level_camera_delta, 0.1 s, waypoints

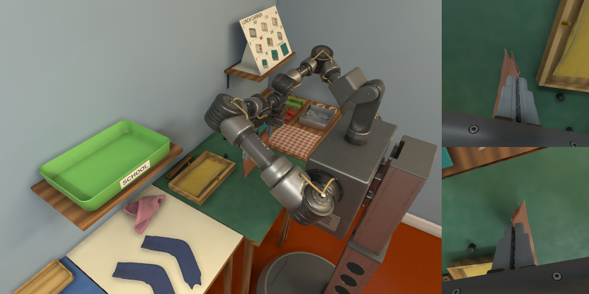R 240 824 1156, -8 99 6, 81 10 -58, 2. L 108 825 973, -9 99 6, -81 -10 57, 2. Base. Camera 991, 0 62 79, 100 1 0

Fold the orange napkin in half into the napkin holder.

R408485448511498515503 L409485446510499516503 B501500500
